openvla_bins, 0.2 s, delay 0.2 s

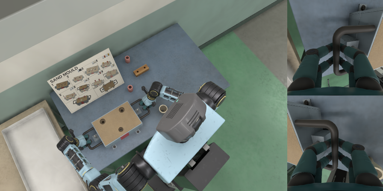R 9 73 1461, -28 50 82, 79 -36 49, 0, tips 19 -5 128, 19 3 130, -19 5 130, -19 -4 130. L -348 288 1382, 29 15 95, 79 -59 -15, 0, tips 19 6 129, 19 -2 129, -19 -2 129, -19 6 131. Base. Camera 2324, 0 -35 -94

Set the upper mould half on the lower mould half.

128 128 126 128 128 128 1 128 128 128 128 128 128 128 128 128 128 128 128 128 127 126 128 128 128 0 128 128 128 128 128 128 128 128 128 128 128 128 128 128 128
